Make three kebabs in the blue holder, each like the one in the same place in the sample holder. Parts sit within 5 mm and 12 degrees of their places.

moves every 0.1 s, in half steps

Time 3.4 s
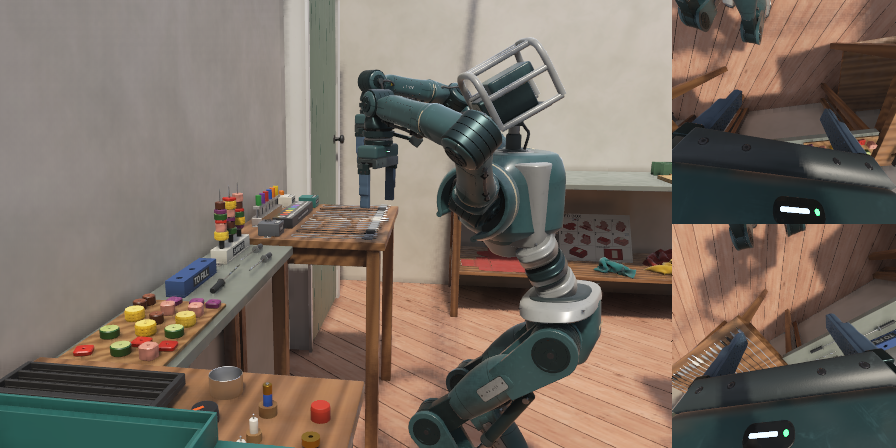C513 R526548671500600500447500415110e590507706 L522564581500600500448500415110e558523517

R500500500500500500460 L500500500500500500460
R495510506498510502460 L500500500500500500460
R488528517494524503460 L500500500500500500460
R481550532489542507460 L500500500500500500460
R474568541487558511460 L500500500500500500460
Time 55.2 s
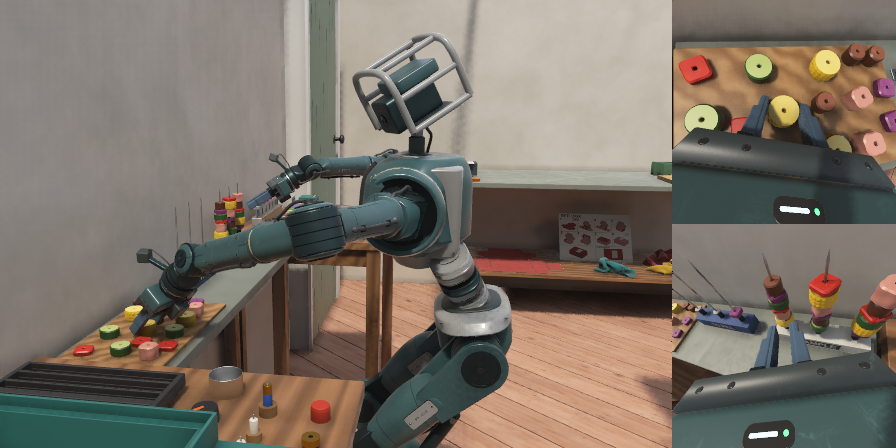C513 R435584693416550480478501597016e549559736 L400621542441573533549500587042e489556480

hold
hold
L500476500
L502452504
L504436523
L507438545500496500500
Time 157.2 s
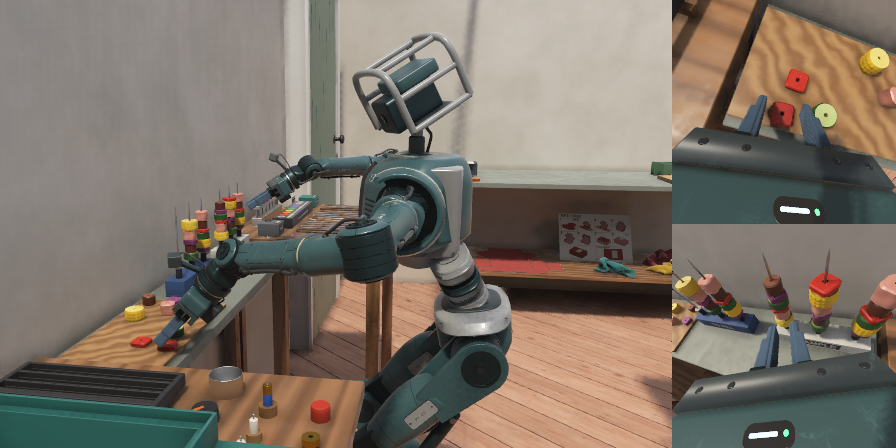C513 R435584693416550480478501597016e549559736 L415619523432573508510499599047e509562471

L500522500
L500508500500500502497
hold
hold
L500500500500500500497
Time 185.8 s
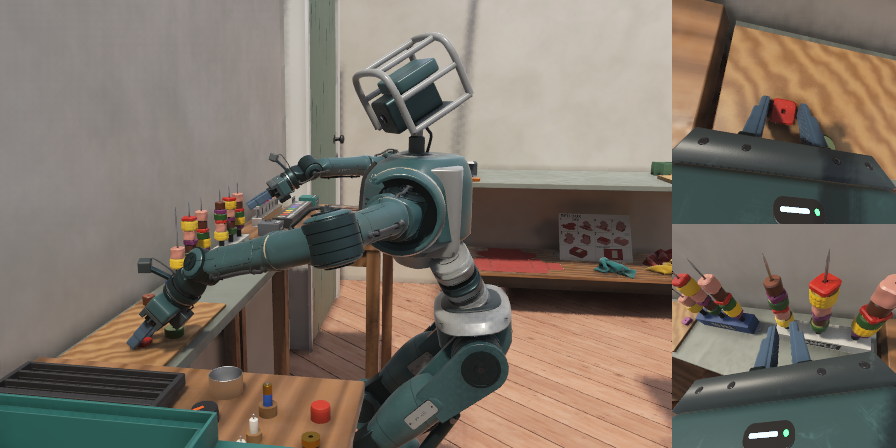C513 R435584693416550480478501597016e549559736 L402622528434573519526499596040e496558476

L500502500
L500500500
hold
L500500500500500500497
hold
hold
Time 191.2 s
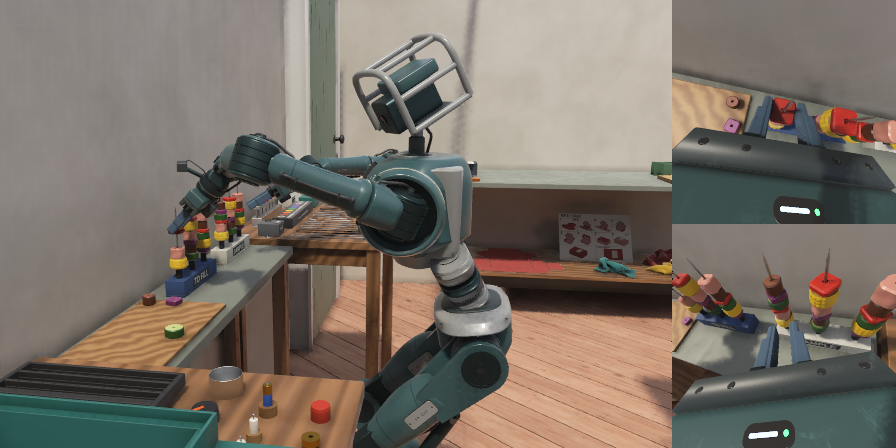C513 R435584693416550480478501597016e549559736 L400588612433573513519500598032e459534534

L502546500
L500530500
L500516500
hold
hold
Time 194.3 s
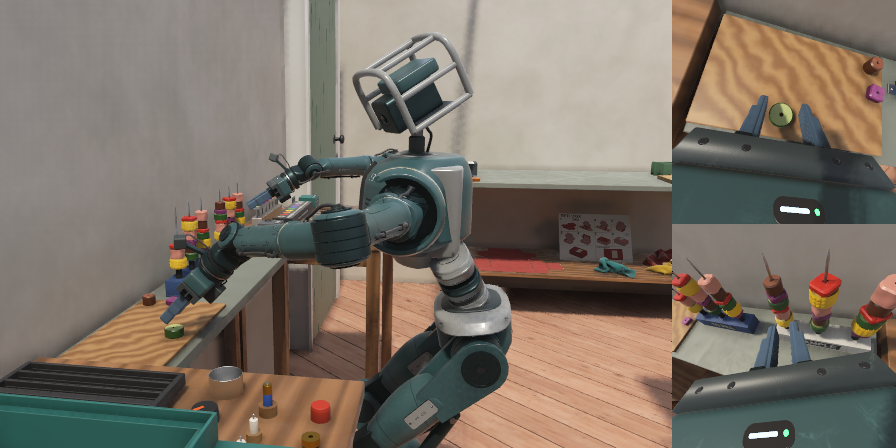C513 R435584693416550480478501597016e549559736 L415613539433573513519499598044e499557475

hold
L500500500500502500500
hold
hold
hold
L500518502
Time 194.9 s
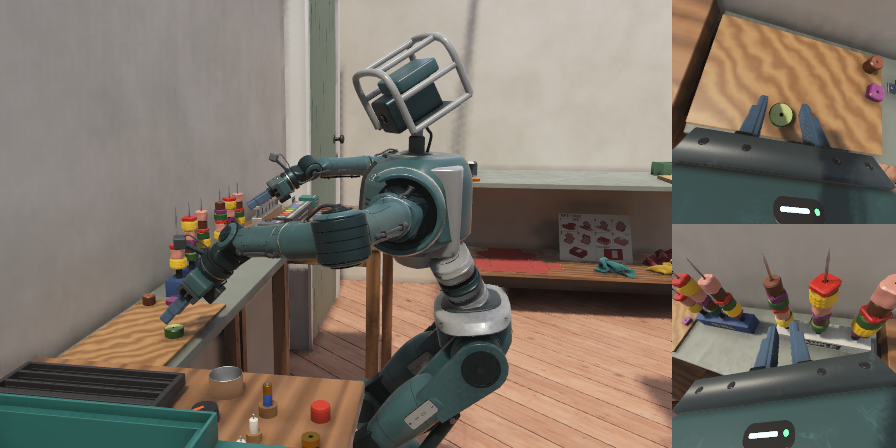C513 R435584693416550480478501597016e549559736 L415613539433573514519499598044e499557475

L502534502500498498500
L500540500
L500534500500500500500
L500520500
L500508500
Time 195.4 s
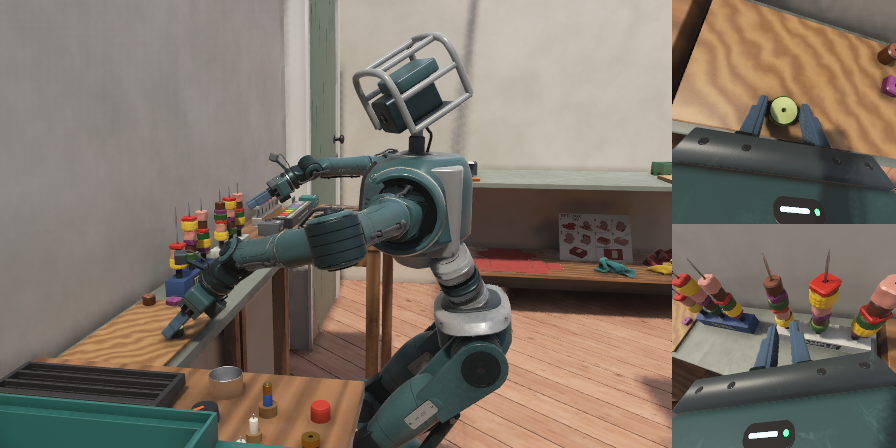C513 R435584693416550480478501597016e549559736 L415621539433573514519499598044e497558476

hold
hold
L500500500500500500497
hold
L500500500500500500497
hold
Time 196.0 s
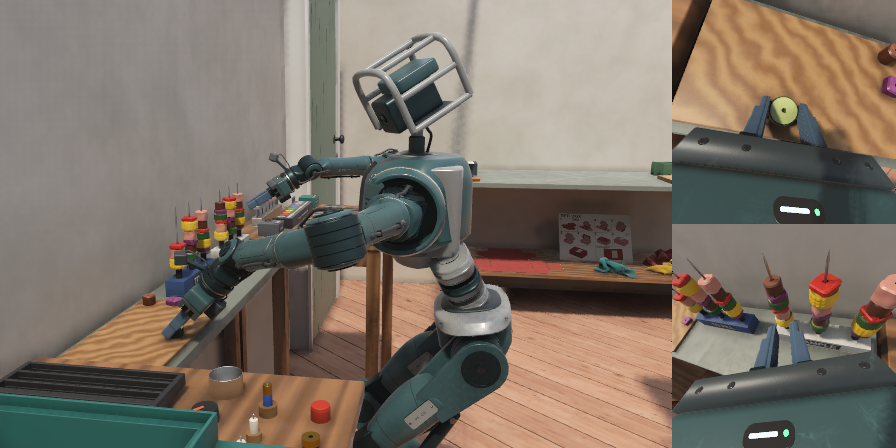C513 R435584693416550480478501597016e549559736 L415621539433573514519499598038e497558476

L500500500500500500497
hold
hold
L500500500500500500497
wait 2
L502478500
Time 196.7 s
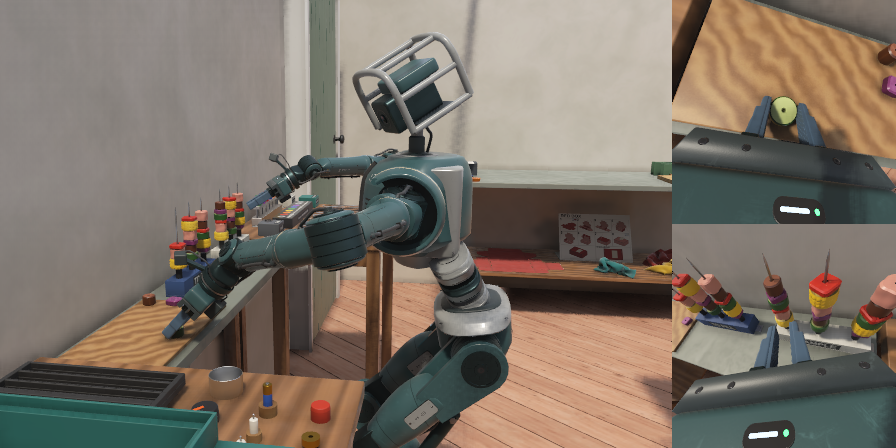C513 R435584693416550480478501597016e549559736 L415621539433573514519499598036e497558476

L502454502
L500438516
L498434534
L495432564
L493434586
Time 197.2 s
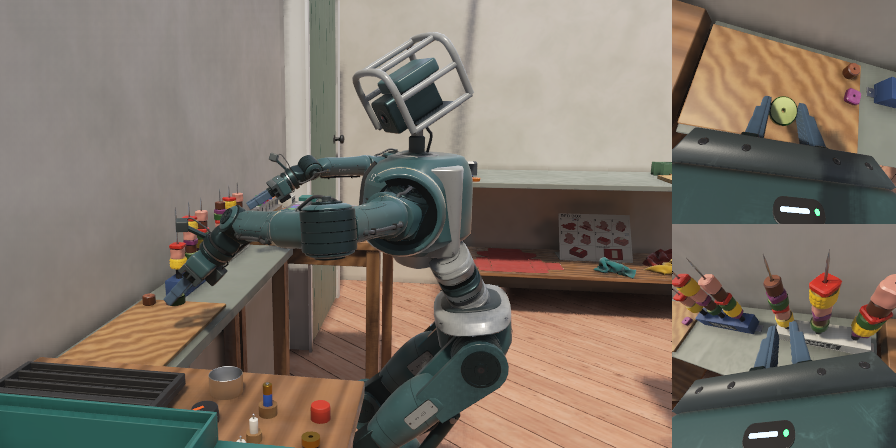C513 R435584693416550480478501597016e549559736 L415605548433573514519499598036e495555477

L492438598
L494440598
L494438600
L494436600e438446574
L494436600e445444579
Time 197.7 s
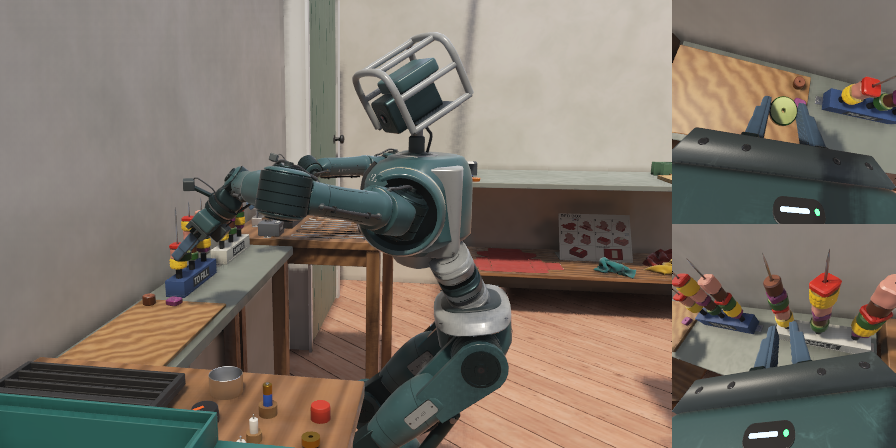C513 R435584693416550480478501597016e549559736 L413589574433573513519499598036e476543494

L496436598e453448582
L496438598e459454584
L494440598e465458587
L494440598e471460587
L494442592e479464584
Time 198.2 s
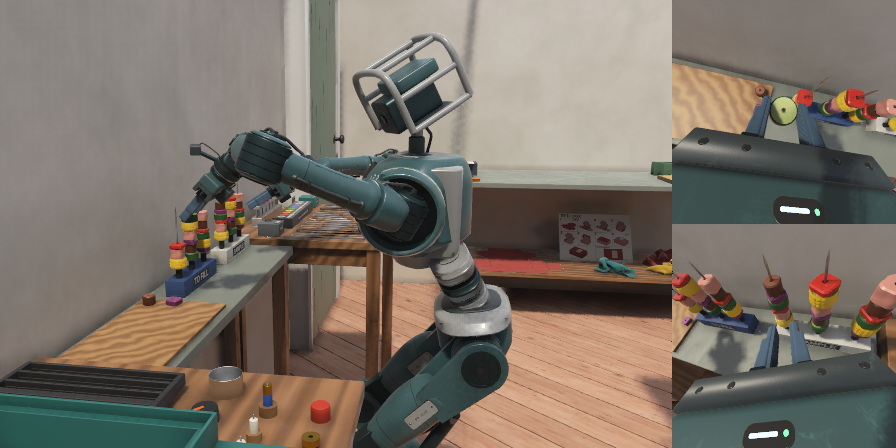C513 R435584693416550480478501597016e549559736 L412573599433573513518499598036e466531516

L496452574
L498464556
L498476534
L498486520
hold
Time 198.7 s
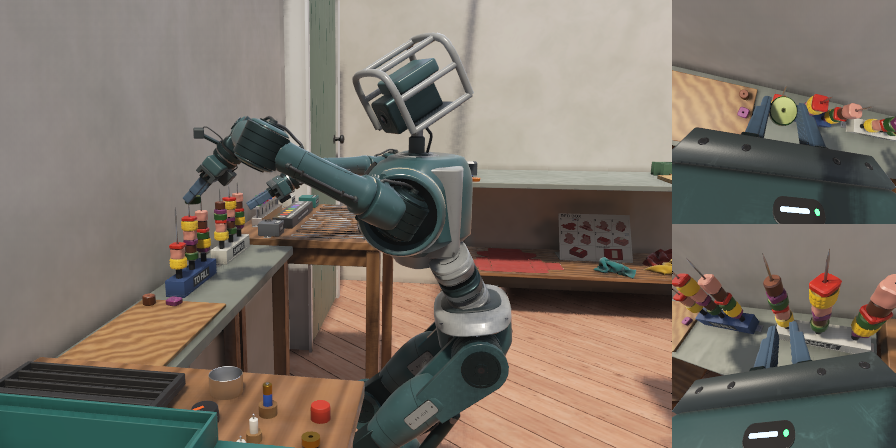C513 R435584693416550480478501597016e549559736 L411566610433573513518499598036e464526529

hold
L500500500500502500500
hold
hold
L486502503
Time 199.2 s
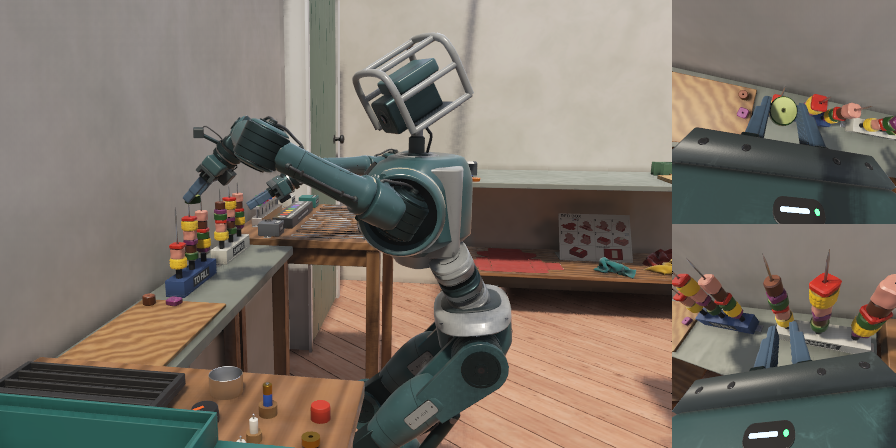C513 R435584693416550480478501597016e549559736 L411566610433573514519499598036e464526529

L471504505500502502500
L457506508
L455506507500500500500
L463504508
L475502505
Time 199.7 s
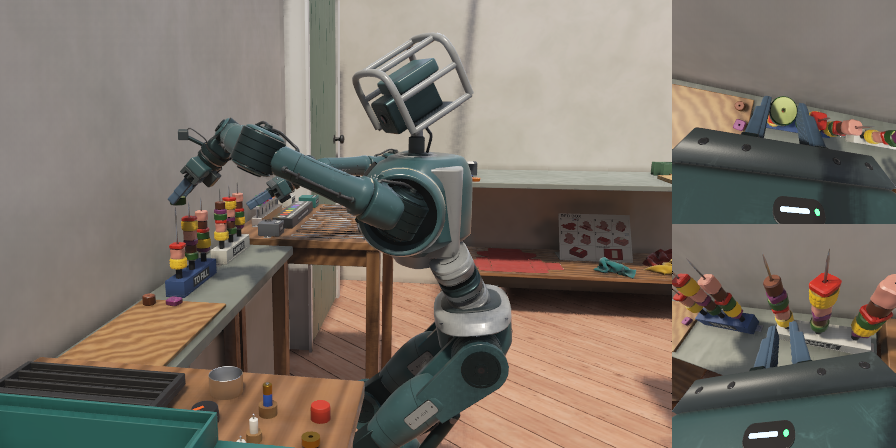C513 R435584693416550480478501597016e549559736 L401567613433573514520499598036e462529533

L486506503
L494510499
L498516500
L500524500
L500544500
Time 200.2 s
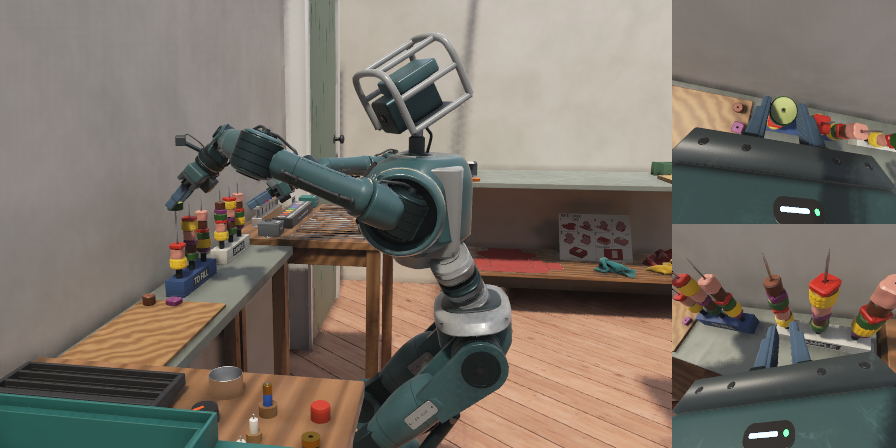C513 R435584693416550480478501597016e549559736 L400571613433573514520499598036e461531534

L500562500e492518497
L500580500
L500584500
L500570500
L500544500
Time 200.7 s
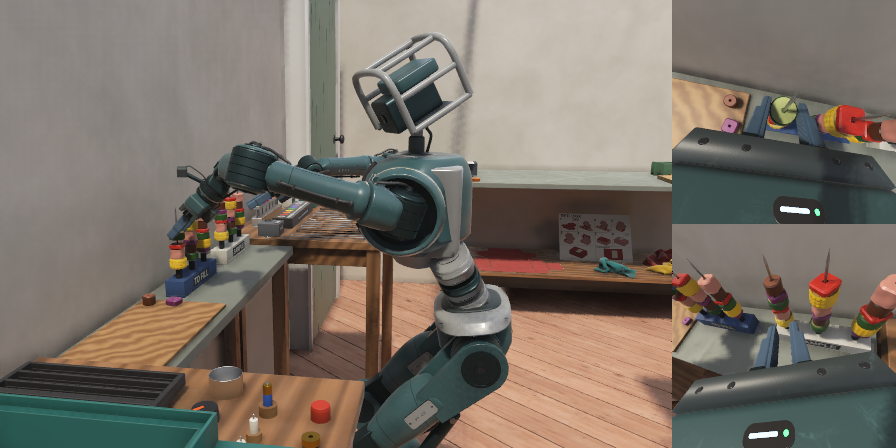C513 R435584693416550480478501597016e549559736 L400590613433573514520499598036e458538533

L502520500
L500506498
hold
L500500500
L500500500500500500509
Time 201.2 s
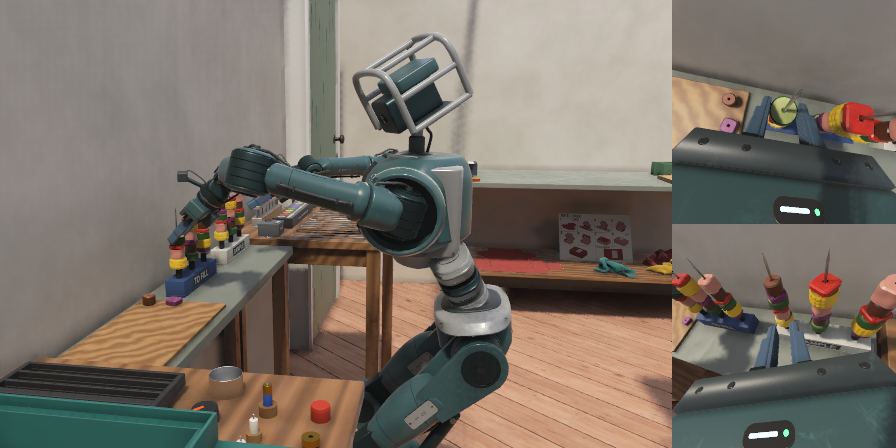C513 R435584693416550480478501597016e549559736 L400592613433573514520499598036e458539533

hold
hold
hold
L504498500
L521496496
L541496492
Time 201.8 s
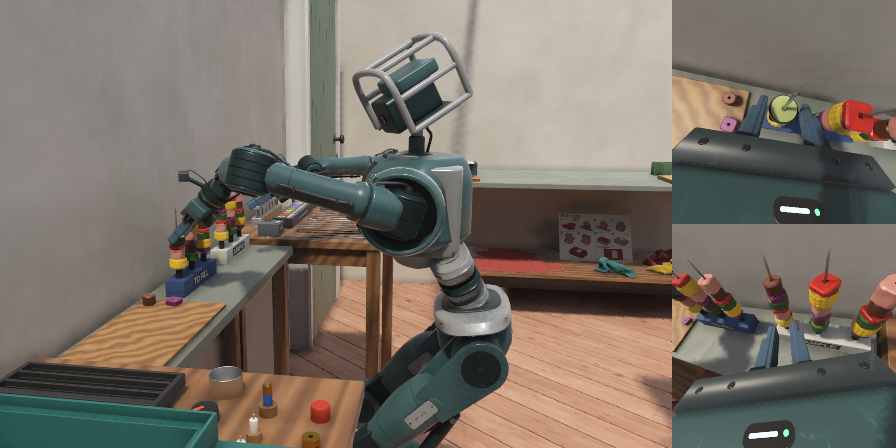C513 R435584693416550480478501597016e549559736 L402591612433573514520499598045e458539533

L556496486500500502500
L559500478e511486471
L540516466500504500500e512496459
L513532455500510498500
L486552440500514498500
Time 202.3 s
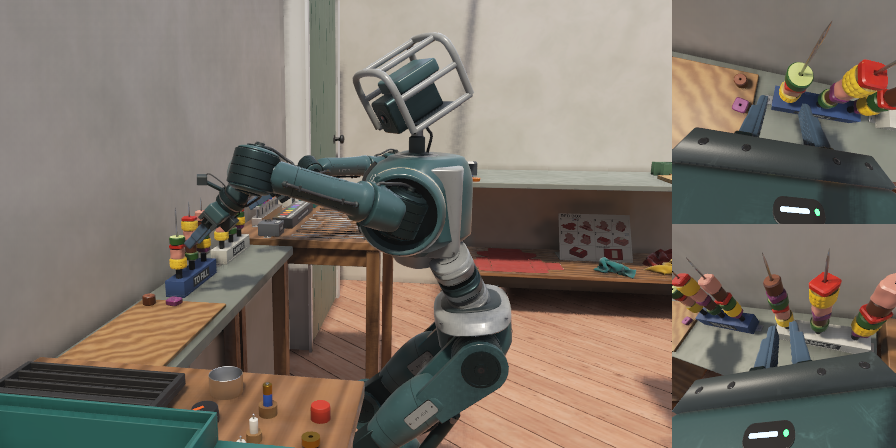C513 R435584693416550480478501597016e549559736 L413594605433573517523499597045e461538523

L471564431500518500500
L465568430500518500500
L468564436500516500500e520534446
L475552455500512500500
L483540472500508500500
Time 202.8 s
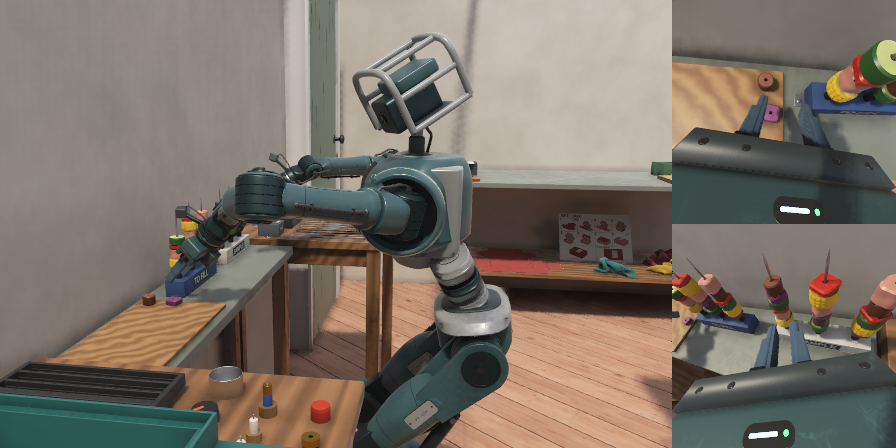C513 R435584693416550480478501597016e549559736 L405610589437573526537499593045e465548507

L488526485500506500500
L491516491
L496508496
hold
hold
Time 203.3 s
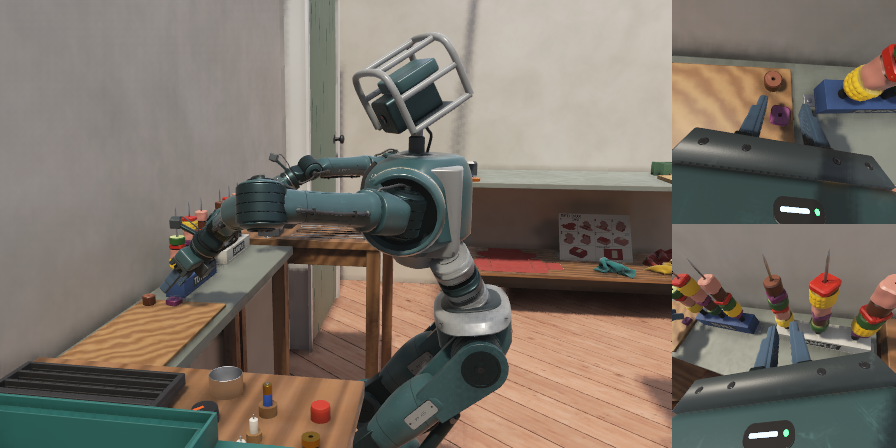C513 R435584693416550480478501597016e549559736 L403614587437573528539499592045e466550506

hold
hold
L500518500498502498497
L500536500
L500544498498500498497
L500536500500500500500
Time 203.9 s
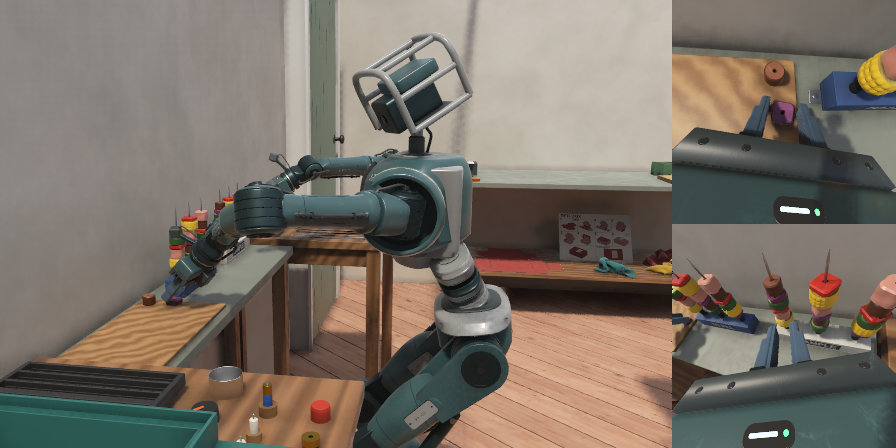C513 R435584693416550480478501597016e549559736 L403620587438574527540499592039e465553506

L500520500
hold
hold
hold
L500500500500500500497
hold
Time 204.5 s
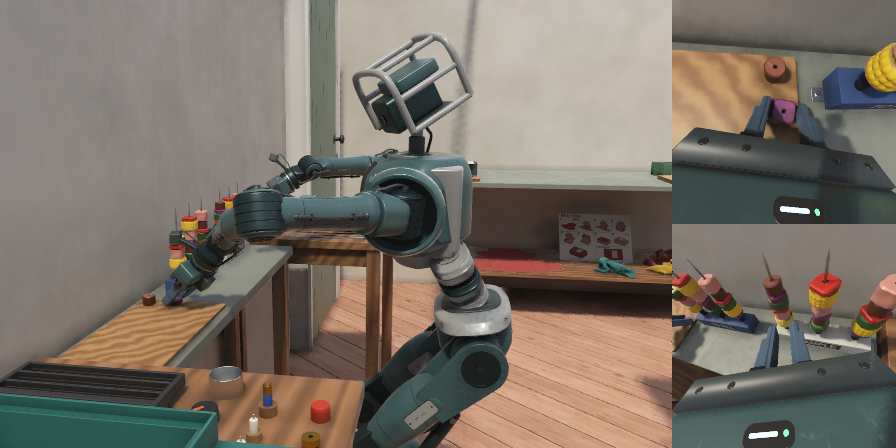C513 R435584693416550480478501597016e549559736 L404622587438574528540499592036e464554506

hold
L500500500500500500497
hold
L500500500500500500497
hold
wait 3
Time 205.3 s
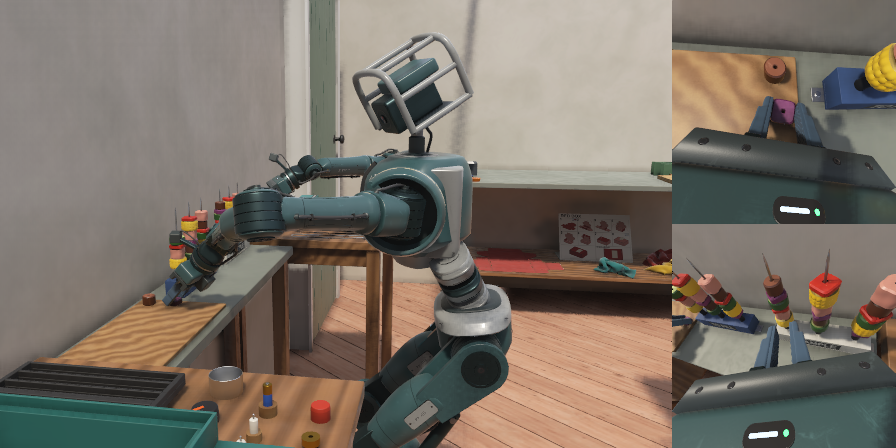C513 R435584693416550480478501597016e549559736 L404622587438574528540499592031e464554506

L500476500e502484500
L502450502e506468497
L505424511500498500500e506458503
L510414523500494500500e503454510
L514400540500490500500e495448532
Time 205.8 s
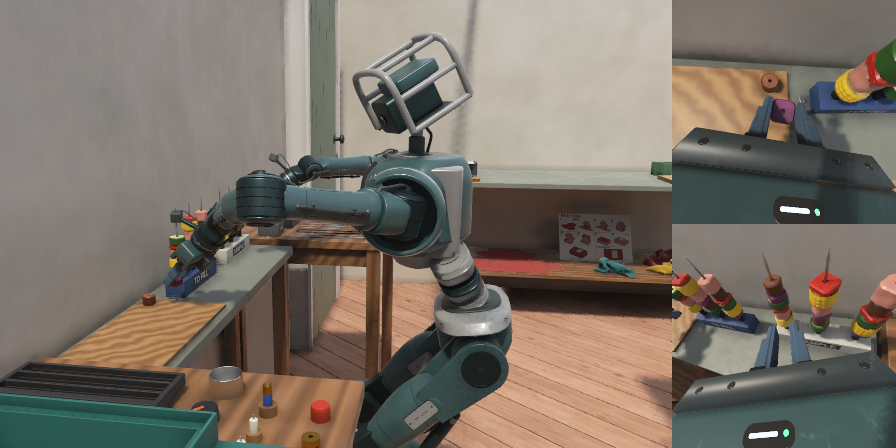C513 R435584693416550480478501597016e549559736 L404608589438574527538499592031e465547507

L517394552500486500500e491444543
L518390558500486500500e492440553
L520390558500486500500e496438558
L520392556500486500500
L519402552500486500500
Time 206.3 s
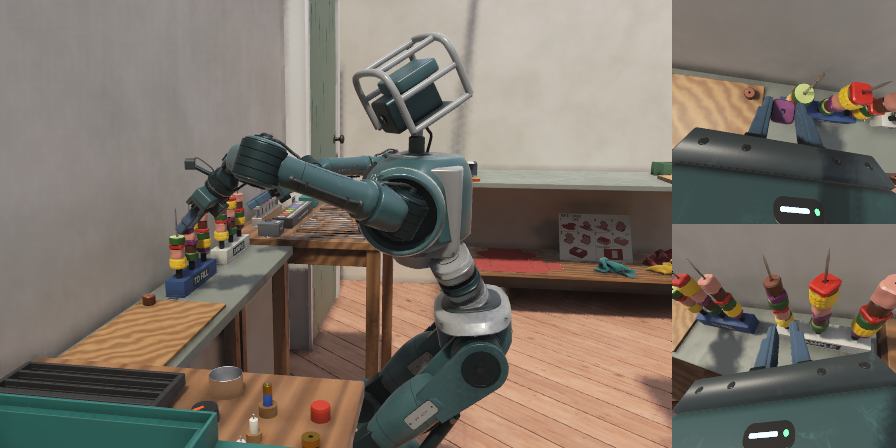C513 R435584693416550480478501597016e549559736 L409580603435573518526499596031e464531520

L514424542500488500500
L509442531500492500500
L504464519500496500500
L503478510
L502492504500498502500
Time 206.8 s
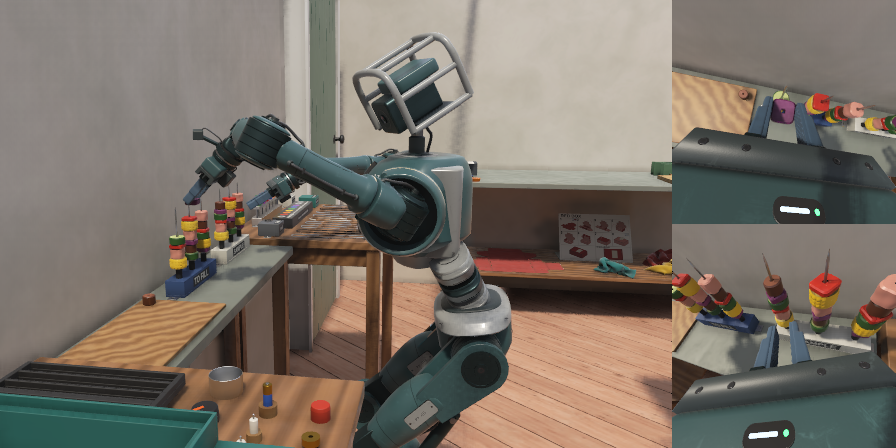C513 R435584693416550480478501597016e549559736 L411567610434574514520499598031e465525529

hold
hold
hold
hold
L484500502502500500500
L469502505
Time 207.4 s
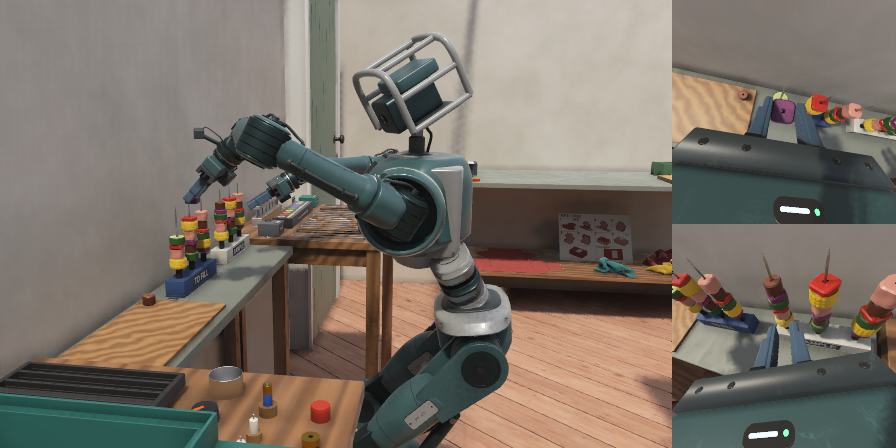C513 R435584693416550480478501597016e549559736 L410566611433573514519499598031e465525530

L457506508
L453506507
L461504506
L473504505
L486506503500500500500e499500508
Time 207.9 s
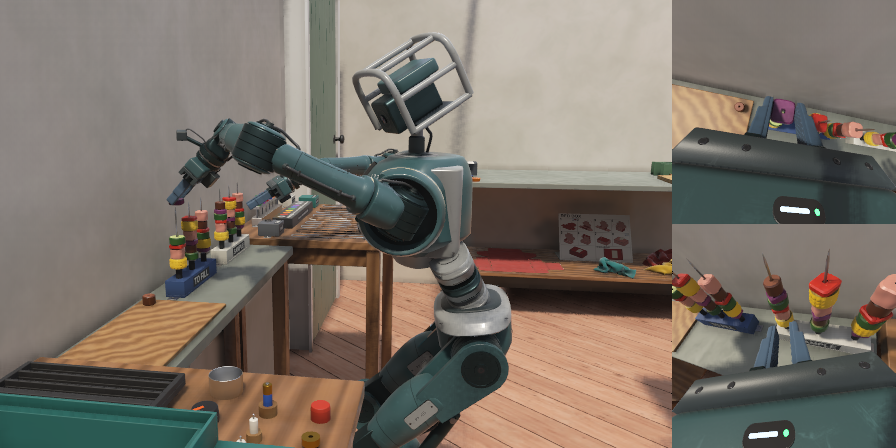C513 R435584693416550480478501597016e549559736 L400567612433573514519499598031e462528534

L494510501
L500514500
L500524500
L500538500
L500550500
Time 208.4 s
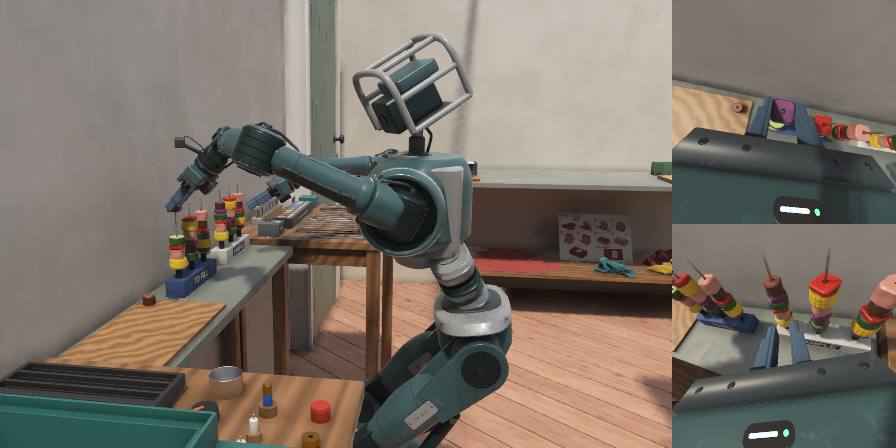C513 R435584693416550480478501597016e549559736 L399573612433573514519499598031e461529534

L500562500
L500566500
L502556500
L500534500
L500514498
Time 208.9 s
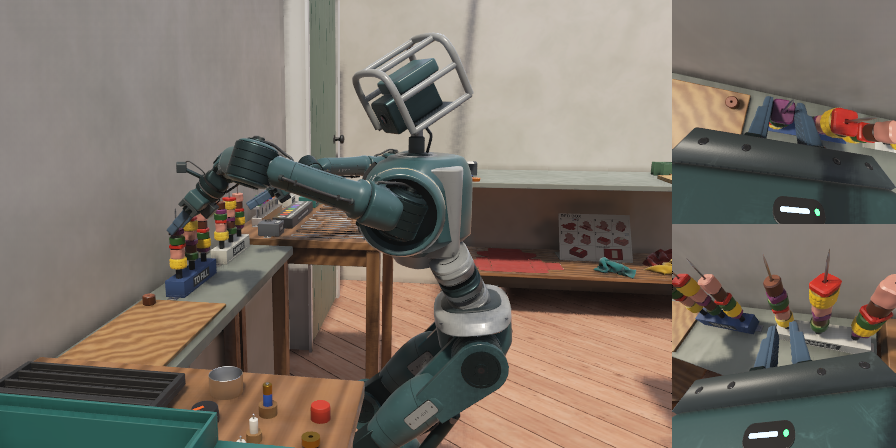C513 R435584693416550480478501597016e549559736 L400587613433573514519499598031e459535534

hold
hold
L500500500
L500500500500500500509
hold
hold
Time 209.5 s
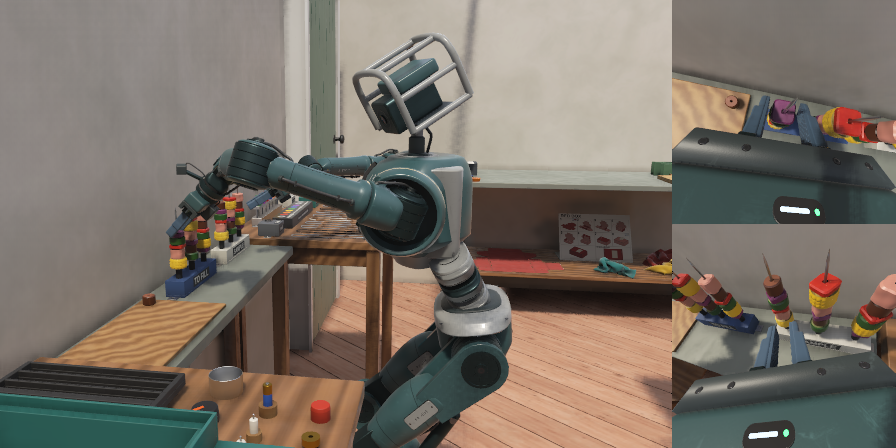C513 R435584693416550480478501597016e549559736 L400587612433573514519499598040e459535533

hold
L504500500
L521498496
L539494492e509482487
L554494486
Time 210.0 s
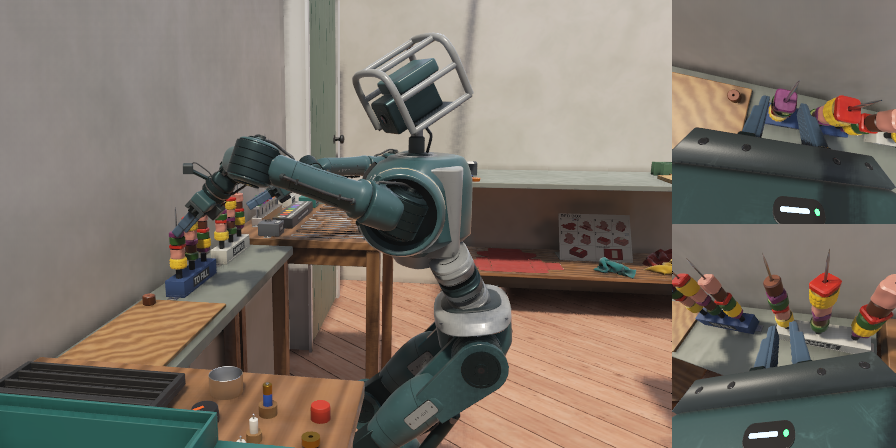C513 R435584693416550480478501597016e549559736 L405587611433573514519499598040e460534532

L558500480
L539516470
L512532459
L481552448
L460566440
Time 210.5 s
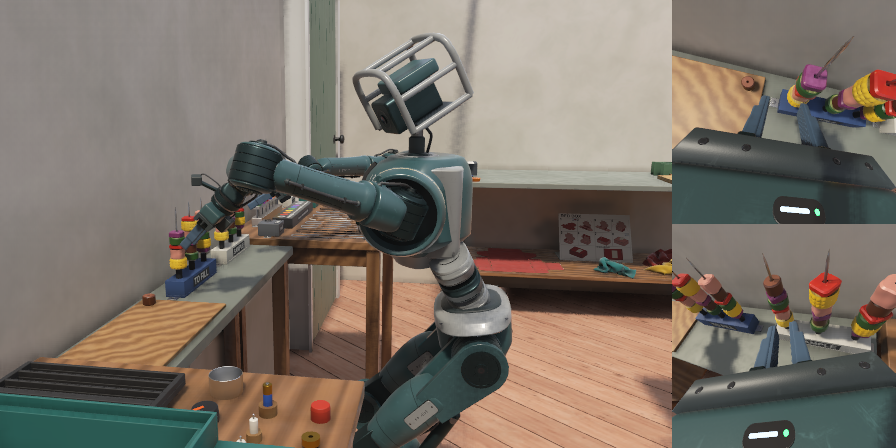C513 R435584693416550480478501597016e549559736 L409594601433573514519499598040e462536522

L446576442e500538466
L439578449
L436568459
L437554463
L447534468
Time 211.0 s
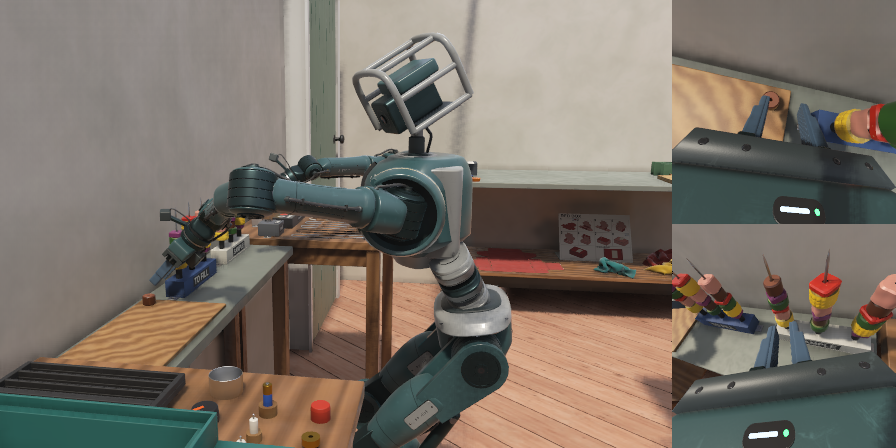C513 R435584693416550480478501597016e549559736 L394612589434573514519499598040e461546517

L462520476
L475510485
L483504492
hold
L498500500
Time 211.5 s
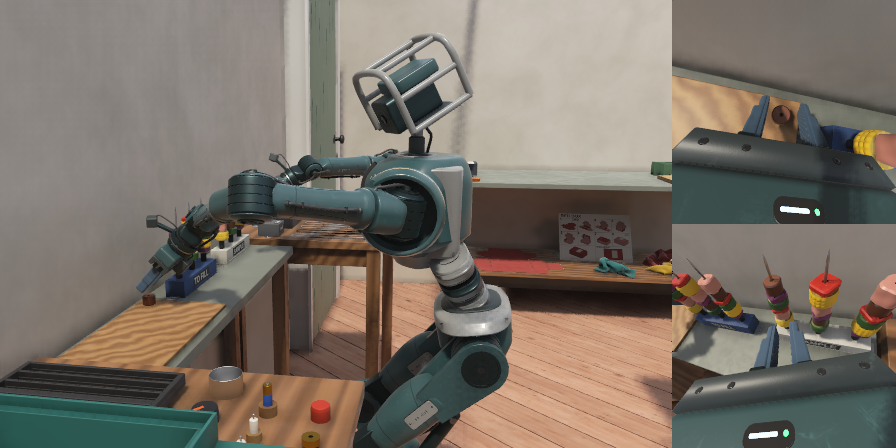C513 R435584693416550480478501597016e549559736 L388614586433573514520499598040e460549516

hold
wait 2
L502516502498500500497
L502534502
L500540500
L500534498e495514506
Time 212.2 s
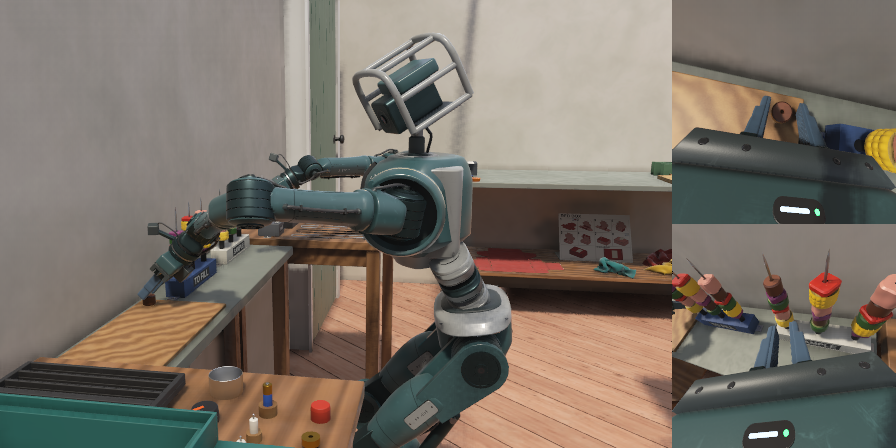C513 R435584693416550480478501597016e549559736 L389619587434573514520499598037e459551517

L500520500e498506504
Le500498502
hold
hold
hold
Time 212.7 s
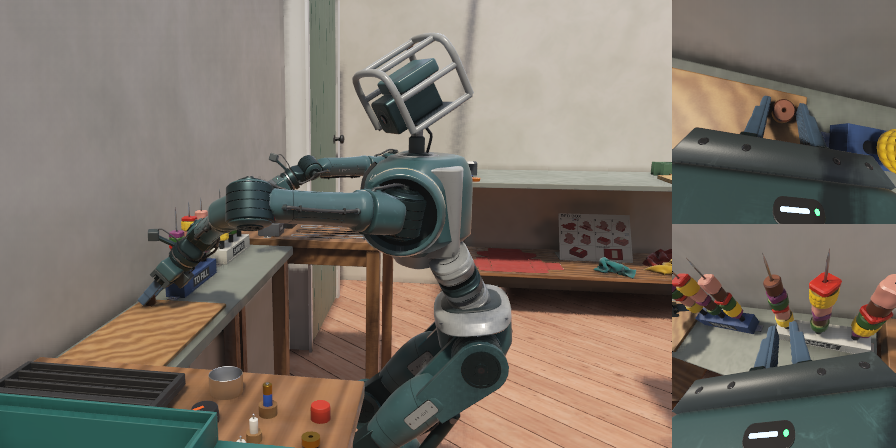C513 R435584693416550480478501597016e549559736 L389622587434573514520499598037e459552518

hold
L500500500500500500497
hold
L500500500500500500497
hold
L500500500500500500497
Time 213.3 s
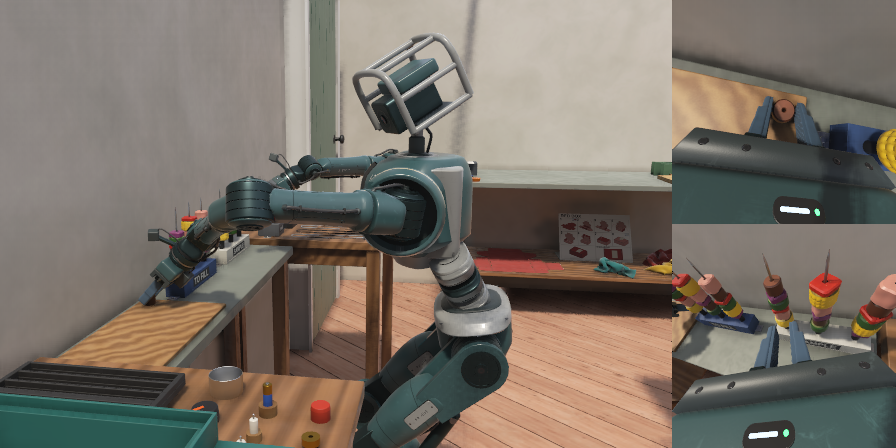C513 R435584693416550480478501597016e549559736 L389621587434573514520499598031e459552518

hold
L500500500500500500497
hold
hold
hold
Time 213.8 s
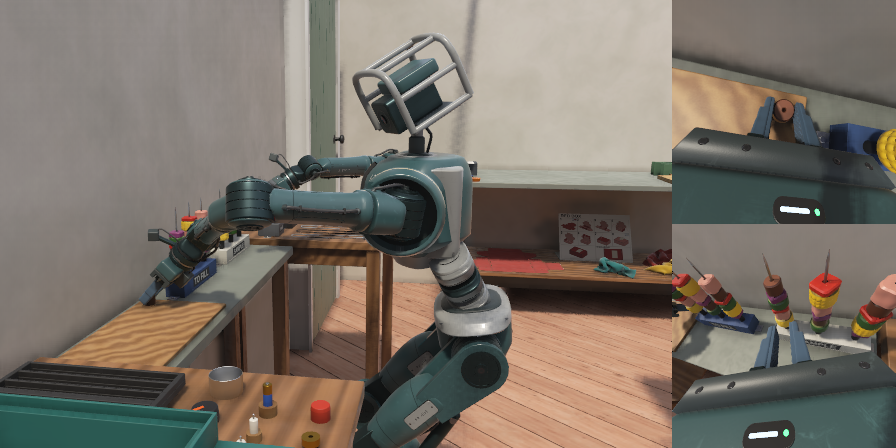C513 R435584693416550480478501597016e549559736 L389621587434573514520499598028e459552518

L500478500
L502456502
L507434507
L517424512
L530412523e512450499
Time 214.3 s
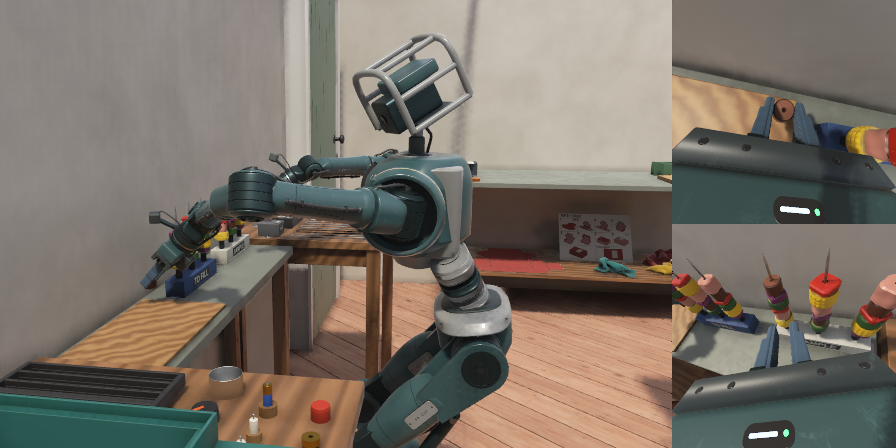C513 R435584693416550480478501597016e549559736 L390610588433573514520499598027e461546517

L541406534e511444509
L546404541e511446513
L546404541e513448513
L546402543e512450519
L546404543e514450524
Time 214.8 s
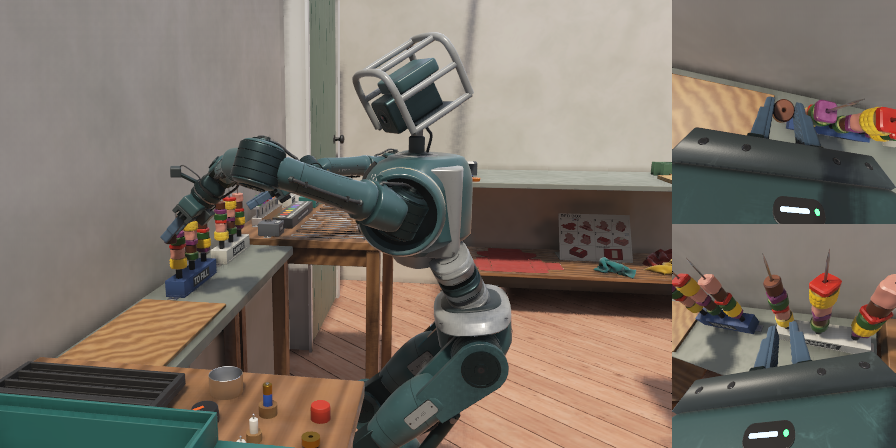C513 R435584693416550480478501597016e549559736 L401584597433573514519500598028e464533520

L546410545e513452528
L540422544e511458531
L528446541e507470533
L519466534
L511482525
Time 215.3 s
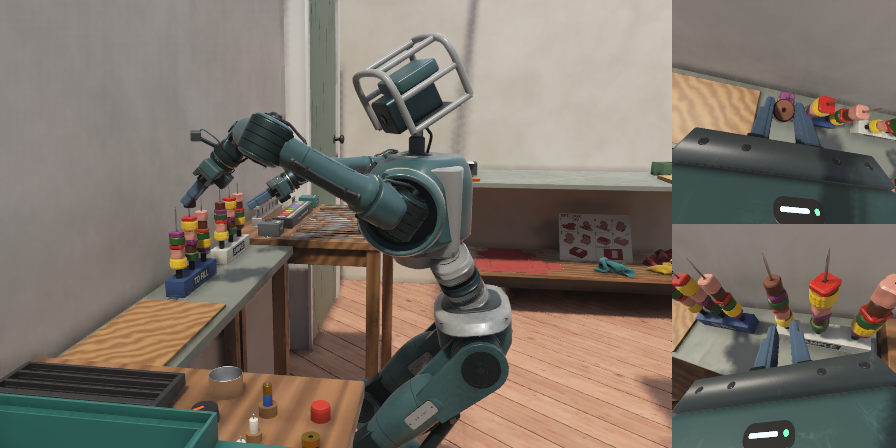C513 R435584693416550480478501597016e549559736 L410567608433573513519500598028e466523528

L506486517
L501494508
hold
hold
hold
hold
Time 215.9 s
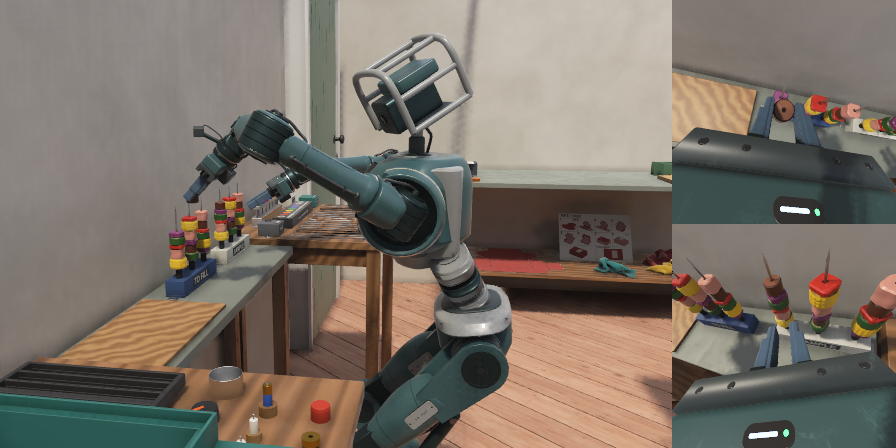C513 R435584693416550480478501597016e549559736 L411565610433573513519500598028e466522530

L486502503502500500500
L471504505
L459506508
L455506509
L463504506
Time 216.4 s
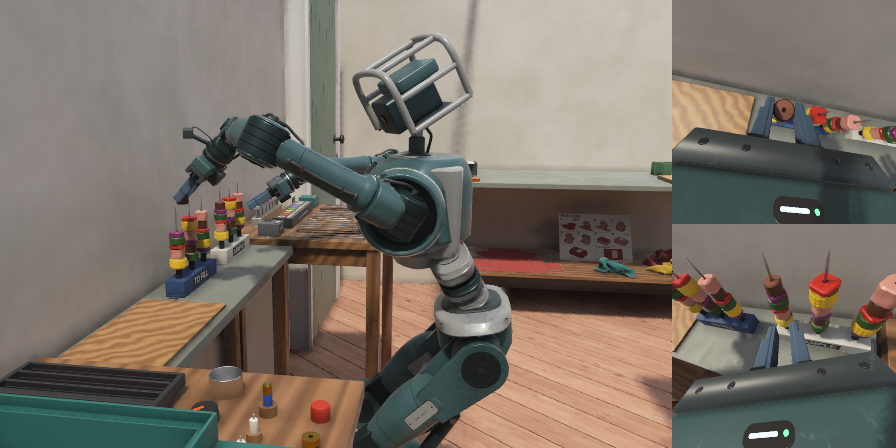C513 R435584693416550480478501597016e549559736 L403566612433573514519499598028e464525533

L476502503
L488506503
L494510501
L498516500
L500524500
